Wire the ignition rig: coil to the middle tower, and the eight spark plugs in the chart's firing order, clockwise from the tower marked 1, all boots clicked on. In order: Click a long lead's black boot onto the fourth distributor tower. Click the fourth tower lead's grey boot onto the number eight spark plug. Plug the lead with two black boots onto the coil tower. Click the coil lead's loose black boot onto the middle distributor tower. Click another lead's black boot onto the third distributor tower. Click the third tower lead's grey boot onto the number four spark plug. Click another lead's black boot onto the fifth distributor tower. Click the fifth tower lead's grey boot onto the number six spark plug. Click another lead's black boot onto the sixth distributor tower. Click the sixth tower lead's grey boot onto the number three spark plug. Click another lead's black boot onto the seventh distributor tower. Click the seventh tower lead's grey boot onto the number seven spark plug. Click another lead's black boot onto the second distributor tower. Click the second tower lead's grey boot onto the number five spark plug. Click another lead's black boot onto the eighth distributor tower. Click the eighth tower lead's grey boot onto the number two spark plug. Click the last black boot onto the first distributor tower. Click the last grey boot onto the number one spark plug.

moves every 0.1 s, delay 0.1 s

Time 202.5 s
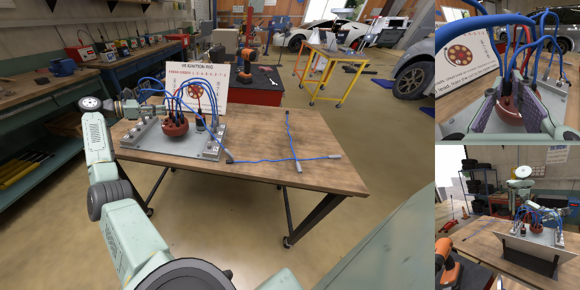C541 R435579406585523547549499413018e426595303 E471541

R499510499
R500510500
R501509500
R501510500
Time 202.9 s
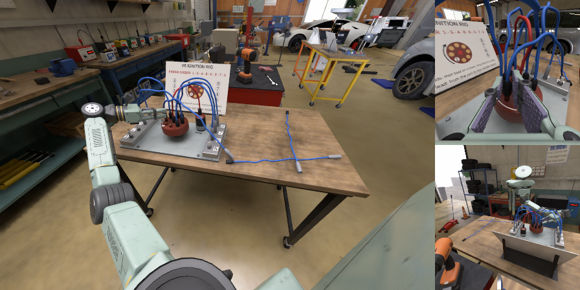C541 R434583406586521547549498413018e426598302 E471541

R500509500499500501500
R500510500
R500511500
R500511500
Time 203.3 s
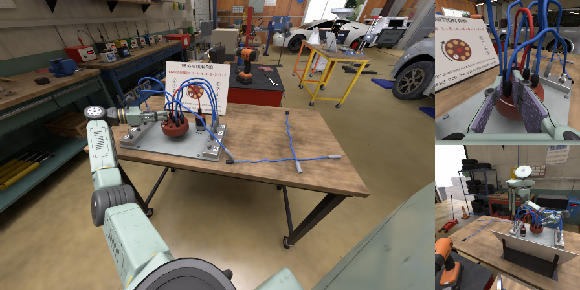C541 R435587406585521548549498413018e426600302 E471541

R500512501
R501512501
hold
R500506501
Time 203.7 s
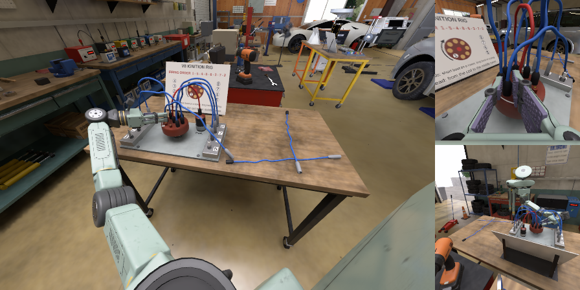C541 R435588406586520548549499413018e426601302 E471541

R500504501498500501500
R500501500499500500500
R500498500
R500498500500500500500
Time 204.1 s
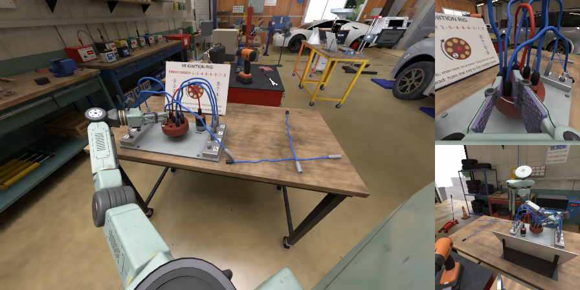C541 R435588406586521547549498413018e426601302 E471541

hold
hold
R500498500501500500510
R500498500501500500505
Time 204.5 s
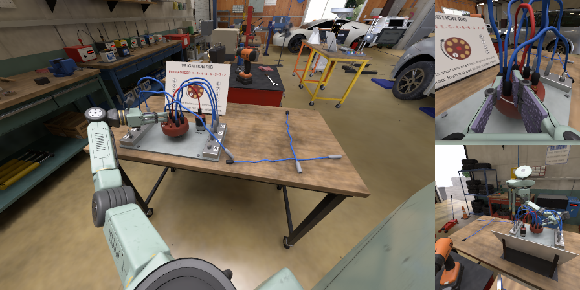C541 R435588406586521547549498413018e426601302 E471541

hold
hold
R498500499
R496498498
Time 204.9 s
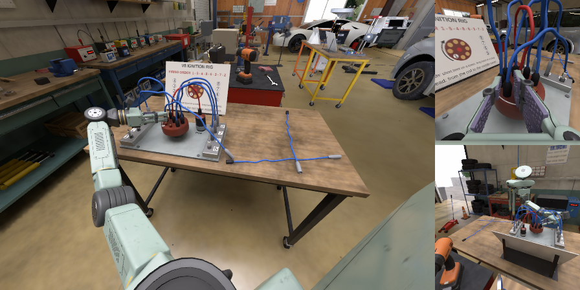C541 R435587406586520548549498413023e426601302 E471541

R492493495
R488487492499499500500
R489480486499497501500e493502491
R496475480498493503500
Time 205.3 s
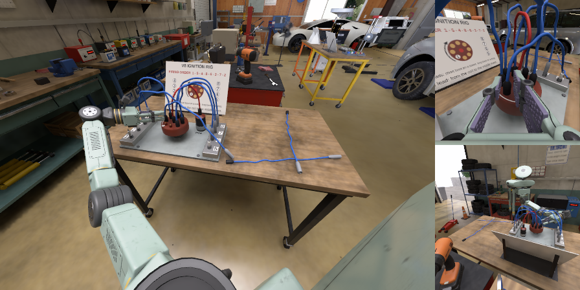C541 R431584404585521548549498413023e425598301 E471541

R506477477497489506500
R517481475496486507500
R525485475495485507500
R534487474494482507500
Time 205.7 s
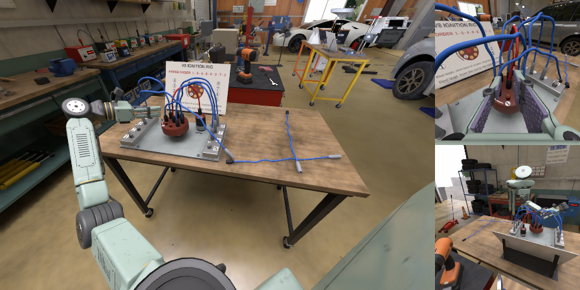C541 R433574394575530560563499422023e420607290 E471541

R543489473492479508500
R549493472490477507500e492500483
R552496473488476506500e493487495
R554500475486475505500e493473508
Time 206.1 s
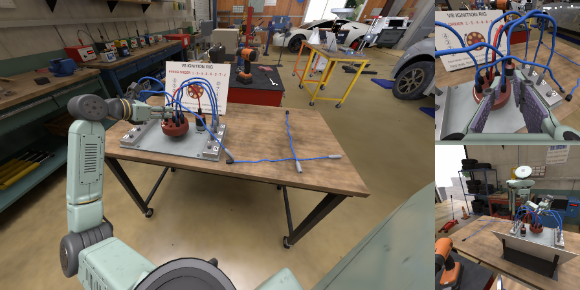C541 R451570383548545575584499446023e416612278 E471541

R556504478485474503500e496460522
R556509482485473501500e504451535
R557512484485471500500e511437543
R554515486486471498500e516423541
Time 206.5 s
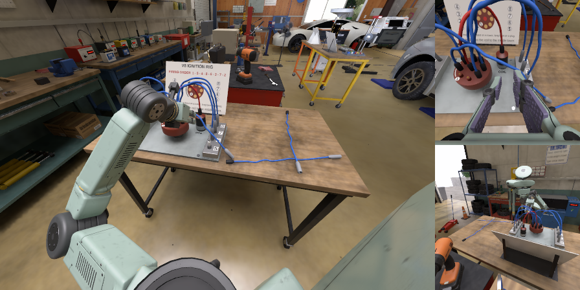C541 R476572373514564576599497485023e415596287 E471541

R554518487487469497500e526410537
R551521489488468496500e540412535
R547523492490467496500e552427534
R543524493492466496500e560441532
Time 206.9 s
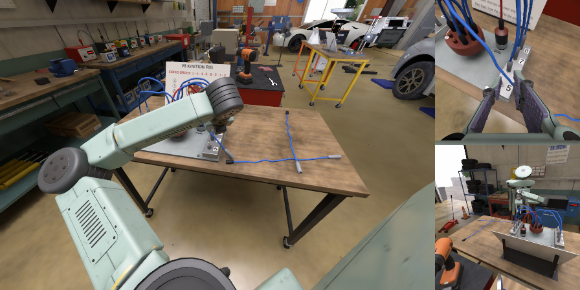C541 R499580368484577562595495531023e426560304 E471541

R538524493493466497500e560467532
R533523494495468498500
R527521496496471499500e550495524
R519516497497477499500e537491513
